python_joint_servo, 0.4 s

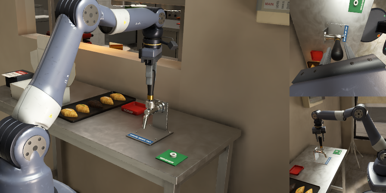R joints 11 39 52 0 89 -111, 593 -102 226, 1 0 -100, -98 -18 -1, 42. Torso joints 483. Base. Camera -499 -627 576, 84 42 -33, 46 -89 3
arm.servo_j([0.192, 0.676, 0.900, 0.004, 1.560, -1.941])
arm.gripper.move(0.042)
torso.move(0.483)
base.move(0.000, 0.000, 0.000)

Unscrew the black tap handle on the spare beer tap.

arm.servo_j([0.192, 0.678, 0.895, 0.007, 1.563, -1.042])
